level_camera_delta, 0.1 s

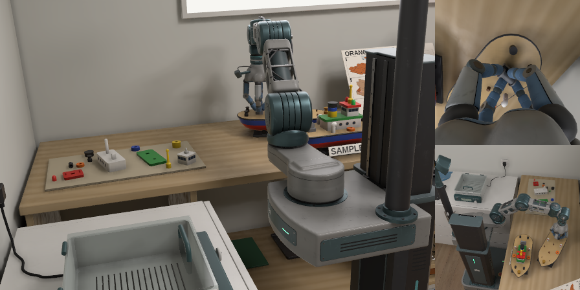R 135 452 1743, 0 100 0, 14 0 99, 31, tips 0 -25 157, 13 0 158, 0 25 157, -15 0 157. Base. Camera 557, -1 32 95, 100 4 0

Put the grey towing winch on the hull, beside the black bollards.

R500504500500500500485t500508497i484500491m500486494r515500492 B500500500
